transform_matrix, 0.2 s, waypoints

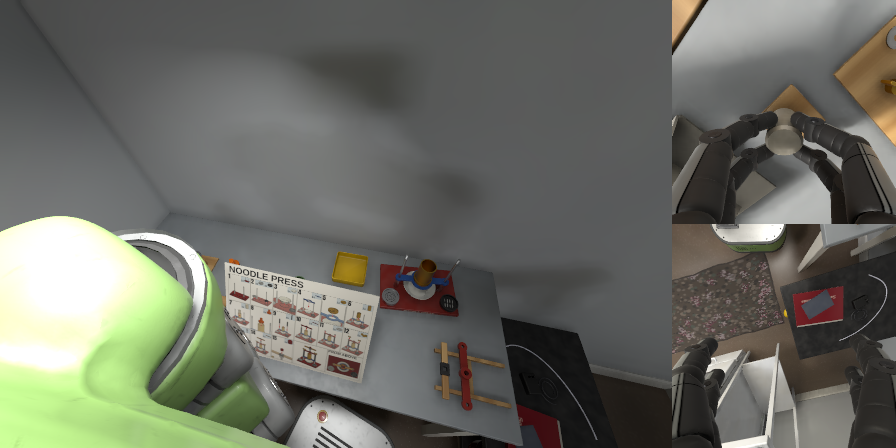R 206 -560 262, 0 0 -100, 100 1 0, 126, tips 18 -74 147, 18 74 147, -18 74 147, -18 -74 147. L 216 563 58, 0 0 -100, 51 86 0, 12, tips 19 14 146, 18 -14 147, -18 -17 146, -18 17 147. Base. Head 28 50. Camera 99 36 872, 57 30 -77, 47 -88 0
right matrix: -0.009 1.000 -0.002 0.206 1.000 0.009 -0.003 -0.560 -0.002 -0.002 -1.000 0.262; gripper: 0.126; thumb: 0.018 -0.074 0.147; index: 0.018 0.074 0.147; middle: -0.018 0.074 0.147; ring: -0.018 -0.074 0.147
left matrix: -0.858 0.513 -0.002 0.216 0.513 0.858 0.004 0.563 0.004 0.002 -1.000 0.058; gripper: 0.012; thumb: 0.019 0.014 0.146; index: 0.018 -0.014 0.147; middle: -0.018 -0.017 0.146; ring: -0.018 0.017 0.147
base: 0.000 0.000 0.000
head: 0.488 0.875

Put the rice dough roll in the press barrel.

right matrix: -0.009 1.000 -0.002 0.206 1.000 0.009 -0.003 -0.560 -0.003 -0.002 -1.000 0.262
left matrix: -0.858 0.513 -0.002 0.217 0.513 0.858 0.004 0.563 0.004 0.003 -1.000 0.062; gripper: 0.000; thumb: 0.019 0.011 0.145; index: 0.018 -0.010 0.145; middle: -0.018 -0.012 0.145; ring: -0.018 0.013 0.145
head: 0.486 0.875
